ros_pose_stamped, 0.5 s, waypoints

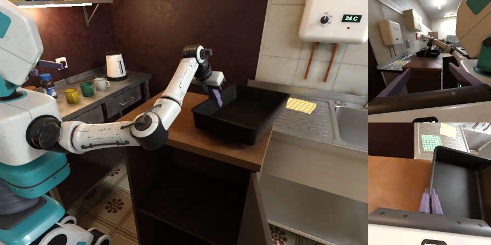R 511 -604 1145, 51 -22 -83, -20 -97 13, 4. L 278 76 1258, 22 -97 -7, -97 -22 9, 128. Camera -307 -852 1530, 78 38 -49, 44 -90 0
right_pose: {position: {x: 0.5110, y: -0.6040, z: 1.1446}, orientation: {x: 0.954, y: -0.078, z: 0.274, w: 0.091}}
right_gripper: {position: 0.0040}
left_pose: {position: {x: 0.2780, y: 0.0763, z: 1.2583}, orientation: {x: 0.591, y: -0.432, z: 0.512, w: 0.450}}
left_gripper: {position: 0.1280}

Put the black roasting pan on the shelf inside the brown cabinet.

right_pose: {position: {x: 0.3509, y: -0.7091, z: 1.1606}, orientation: {x: 0.934, y: 0.006, z: 0.259, w: 0.246}}
right_gripper: {position: 0.0002}
left_pose: {position: {x: 0.2770, y: 0.0771, z: 1.2582}, orientation: {x: 0.590, y: -0.432, z: 0.513, w: 0.450}}
